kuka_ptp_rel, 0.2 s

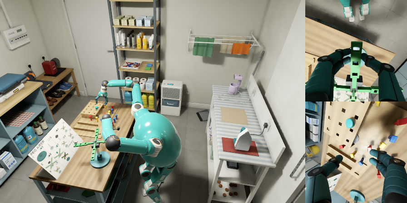R joints 115 129 -94 96 -73 74 -10, 381 -618 1017, 34 0 -94, -94 -1 -34, 65, tips 0 -42 146, 12 41 147, -12 41 147. L joints 143 46 -88 112 -55 78 172, 338 -18 1054, -3 -2 -100, 17 99 -3, 21, tips 0 19 145, 12 -19 146, -12 -19 146. Torso joints 424. Base. Camera 322 1119 2201, -23 -78 -58, -96 29 -2

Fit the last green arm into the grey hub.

R: GRIP(65.6)
L: GRIP(24.5)
L: SET_thumb({thumb_x 0.0, thumb_y 4.6, thumb_z 0.8})
L: SET_index({index_x 0.0, index_y -4.1, index_z 0.6})
L: SET_middle({middle_x 0.0, middle_y -4.2, middle_z 0.6})
